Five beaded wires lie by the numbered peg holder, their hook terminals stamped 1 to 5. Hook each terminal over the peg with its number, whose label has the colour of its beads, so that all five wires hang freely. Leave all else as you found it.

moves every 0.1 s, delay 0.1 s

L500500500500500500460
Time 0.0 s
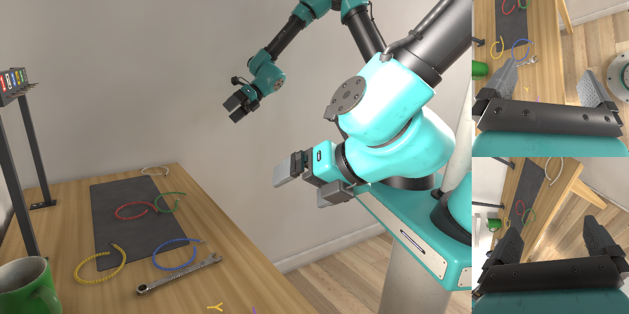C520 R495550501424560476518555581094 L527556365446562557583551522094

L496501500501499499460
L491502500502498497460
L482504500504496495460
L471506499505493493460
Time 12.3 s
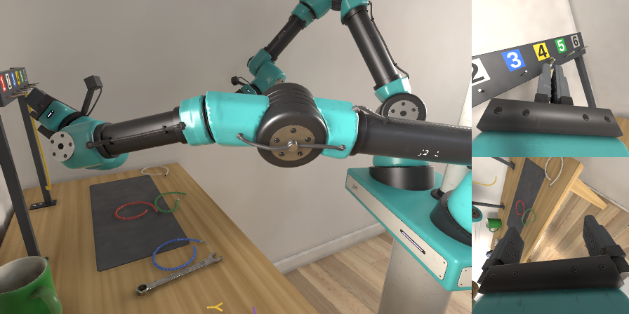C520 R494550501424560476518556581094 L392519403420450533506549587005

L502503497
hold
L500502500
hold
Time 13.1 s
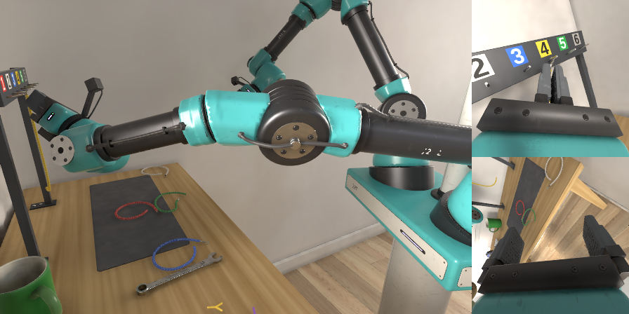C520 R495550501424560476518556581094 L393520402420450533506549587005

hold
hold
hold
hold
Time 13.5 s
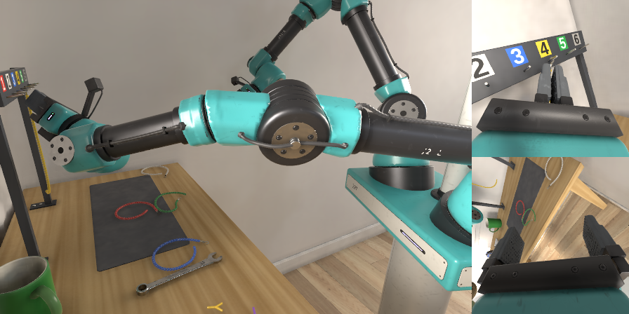C520 R494550501424560476518556581094 L393520402420450533506549587005

hold
hold
hold
hold
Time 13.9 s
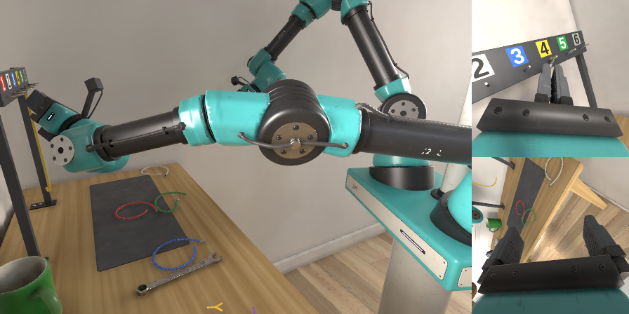C520 R495550501424560476518556581094 L393520402420450533506549587005

hold
hold
hold
L500500500500500500517
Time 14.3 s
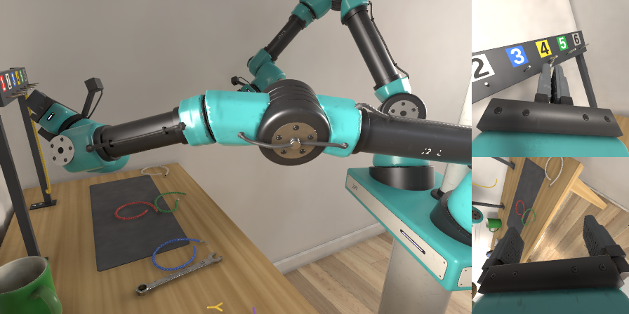C520 R495550501424560476518556581094 L393520402420450533506549587005

hold
hold
hold
hold
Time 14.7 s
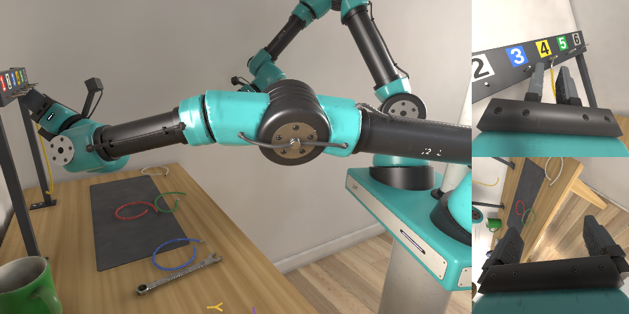C520 R495550501424560476518556581094 L393520402420450533506549587022

L500501501
L501501502
L503501503
L506500504
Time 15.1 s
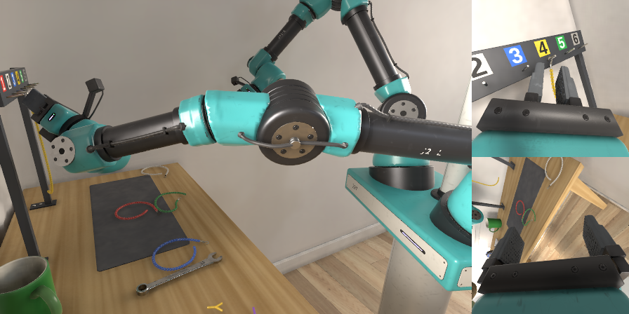C520 R495550501424560476518556581094 L393520403420450533506549587022

L511501506500502496500
L515503508499504491494
L519504509498507488500
L523508510497508486500
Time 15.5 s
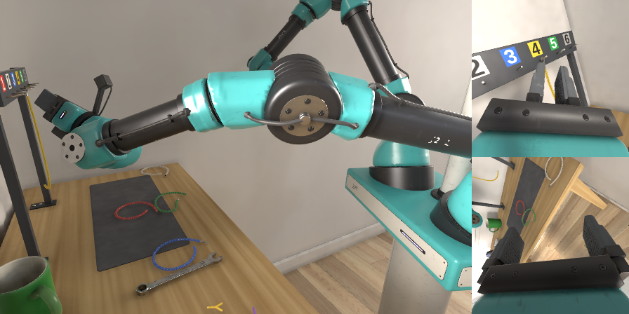C520 R494550501424560476518556581094 L399521406417458537514549586016

L525510508495508485500
L525513507494509484500
L526515505494509484500
L527518505493509484500
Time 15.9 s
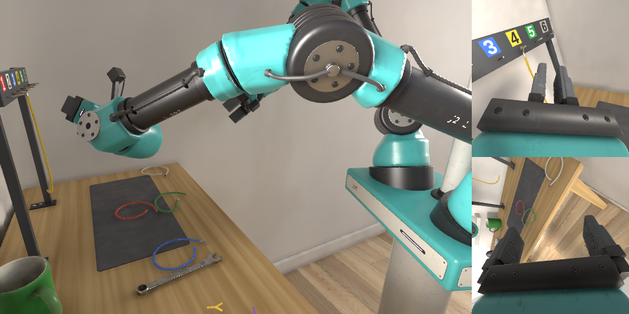C520 R494550501424560476518556581094 L410526409416480550535549580016

L529521503493508485500
L530524502493508485500
L532526501493508484500
L533528500493508485500
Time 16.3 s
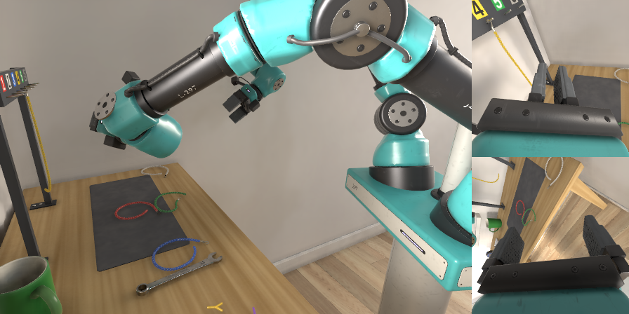C520 R494550501424560476518556581094 L423536411421504561556546569016

L534532499493509485500
L534535499493510485500
L534535499493510485500
L532536499494510485500
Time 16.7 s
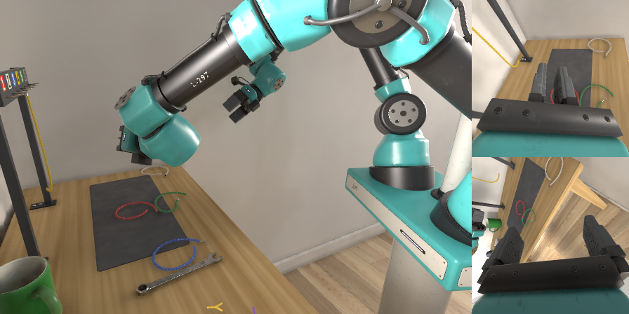C520 R495550501424560476518556581094 L438550410433527569574538556016

L530536499495511485500
L527535500495512486500
L524532501495512487500
L521532502495512486500
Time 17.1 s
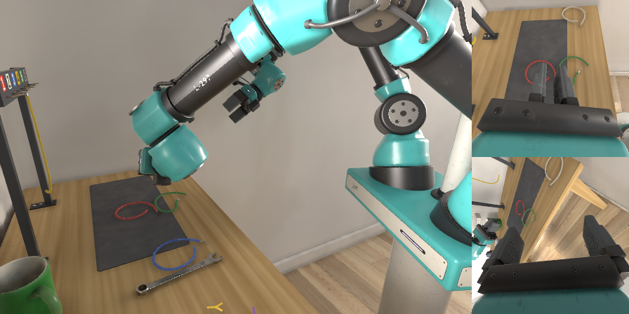C520 R495550501424560476518556581094 L451565410453545576589524540016

L517528503495512487500
L514525505494512488500
L511522505494511489500
L507518506495510490500
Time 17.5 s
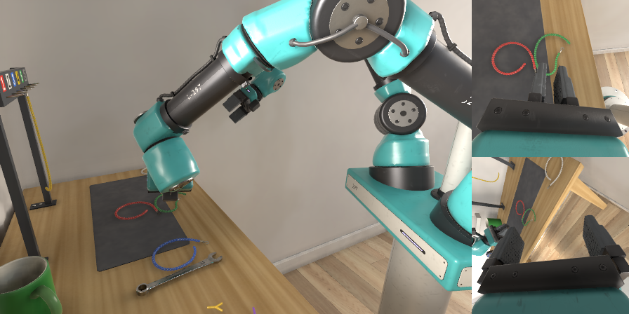C520 R494550501424560476518555581094 L458577411478558578597509522016

L505515506496507493500
L502511506497504496500
L501506504499502498500
L500502502
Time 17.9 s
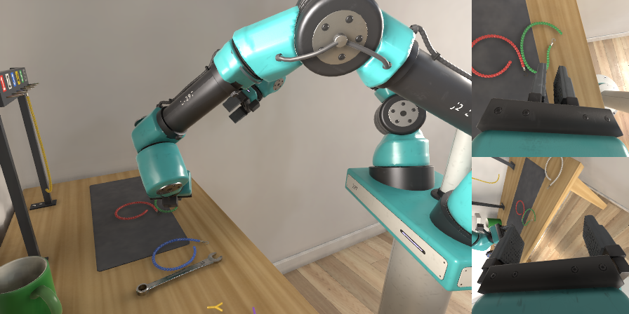C520 R494550501424560476518555581094 L460583414491564577599500512016

hold
hold
L498504510
L496509521
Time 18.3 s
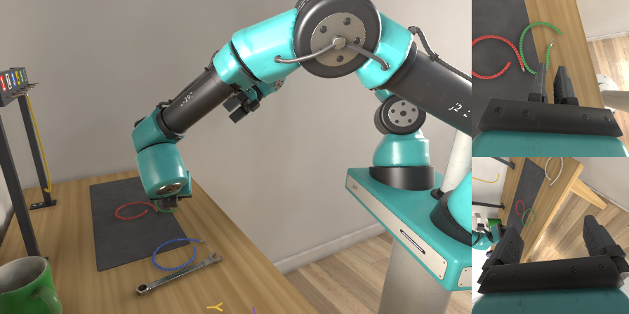C520 R495550501424560476518555581094 L460583414491563577599500512016

L496515528
L495517528500501500500
L496519524
L497516516
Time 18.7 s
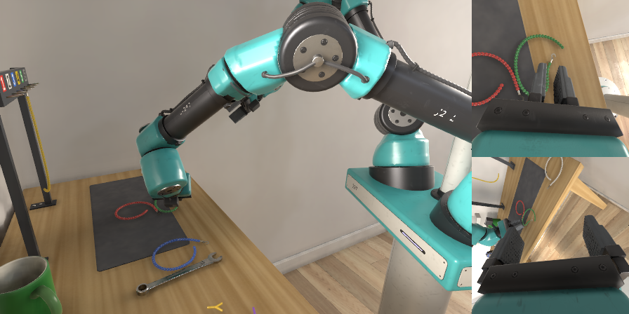C520 R494550501424560476518555581094 L458590426492564577599500511016

L499512508
L500508503
L500504500
L500503500
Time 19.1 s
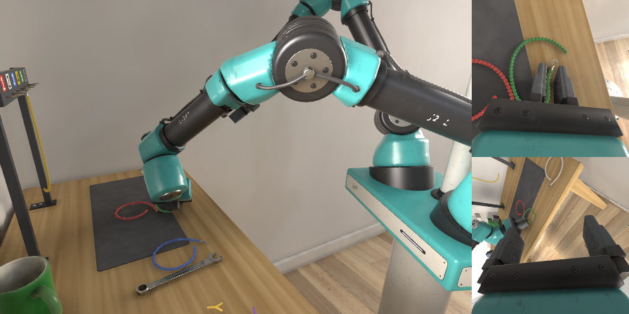C520 R495550501424560476518555581094 L457594429491563577599500511015

hold
hold
L500502500
L501501500500500500485
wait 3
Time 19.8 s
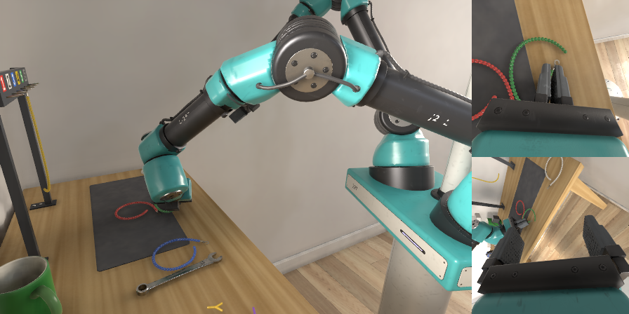C520 R495550501424560476518556581094 L457594429491563577599500511004

hold
hold
L500493500
L499483500499499502500
L496470499497498506500
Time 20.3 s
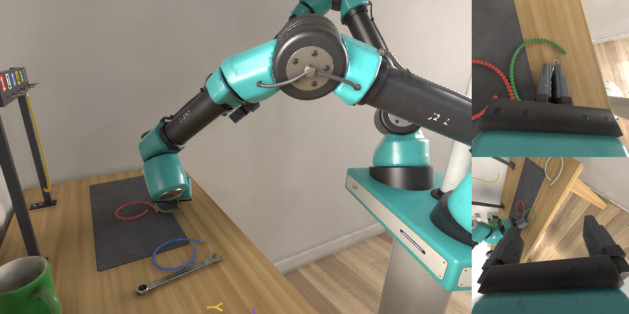C520 R494550501424560476518556581094 L457592429491563577599501511004

L492462499494496508500
L489460499492494510500
L487462499491492512500
L484466498492491514500
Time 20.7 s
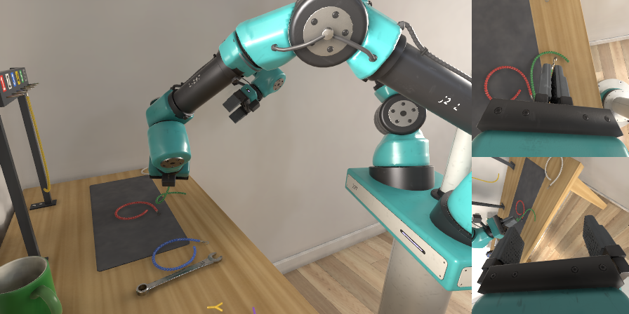C520 R494550501424560476518556581094 L454576429477568569597515518004

L482468498493490514500
L481469498494490514500
L480471498495490515500
L478472498496490515500
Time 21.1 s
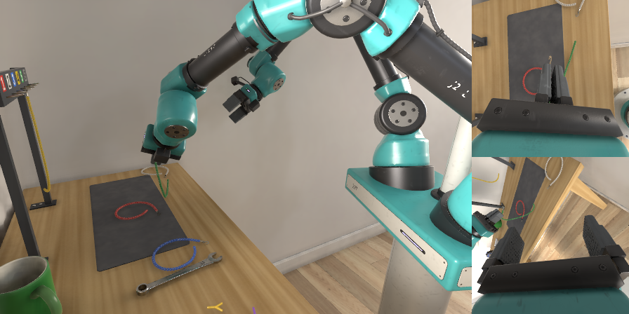C520 R494550501424560476518556581094 L446562428453567557588538529004

L477473498498491515500
L476473498499491516500
L474474496500491516500
L474475497501491517500
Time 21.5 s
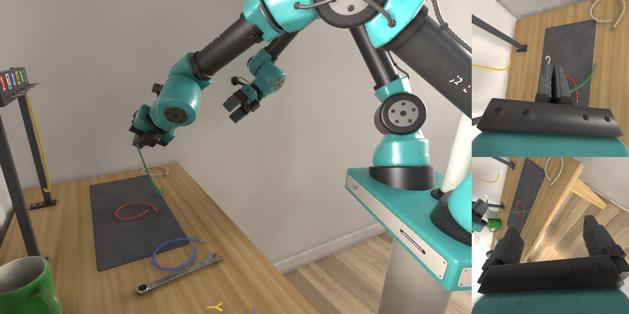C520 R495550501424560476518556581094 L435550427431555547572557538004

L474477497502492517500
L475478498503493516500
L475479497503493517500
L475481497504494517500
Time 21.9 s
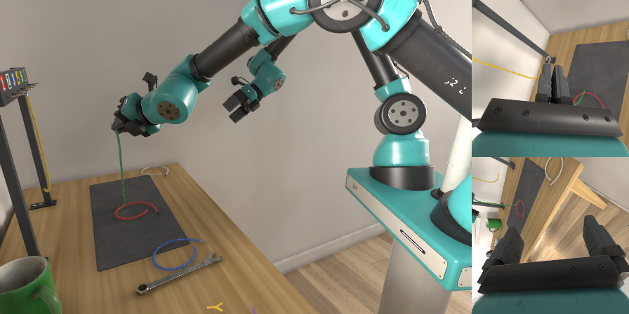C520 R495550501424560476518555581094 L424539425415534540551571548004

L476482496505494517500
L476483496505495517500
L477483496506496518500
L478485495506497517500
